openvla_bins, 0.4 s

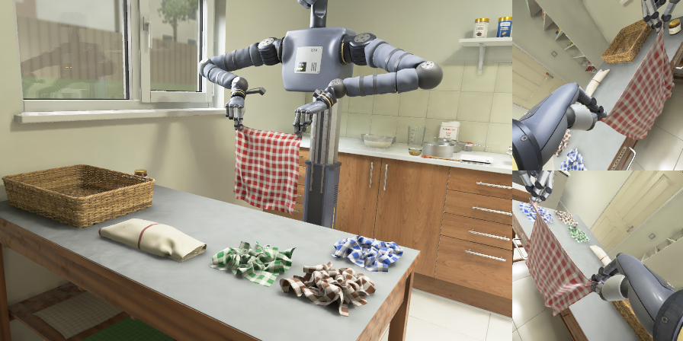R -73 -181 1599, -5 100 -1, -7 -1 -100, 0, tips 15 43 124, 25 51 126, 6 47 126, -10 42 56, -22 42 51. L 163 -137 1440, -23 97 11, 87 15 46, 0, tips 12 -47 122, 23 -43 123, 7 -53 129, -10 -43 56, -22 -42 51. Base. Camera 463, 4 -98 -21

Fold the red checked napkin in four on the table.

128 128 128 128 128 128 0 128 128 128 128 128 128 128 128 128 128 128 128 128 128 128 128 128 128 128 128 128 0 128 128 128 128 128 128 128 128 128 128 128 128 128 128 128 128 128 128
